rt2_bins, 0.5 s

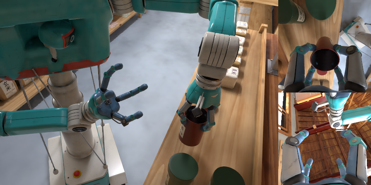R 453 169 271, 41 58 70, -80 -13 58, 106, tips 0 -60 123, 60 0 123, 0 60 123, -60 0 123. L 499 351 159, 1 0 -100, 0 -100 0, 61, tips 0 38 123, 36 0 123, 0 -37 123, -37 0 123. Camera 797 62 599, -68 27 -68, 34 94 3

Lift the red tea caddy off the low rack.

0 89 94 121 185 87 122 40 128 128 128 128 128 128 128 128 128 128 128 128 106 90 164 128 128 128 162 128 128 128 128 127 128 128 128 128 128 127 128
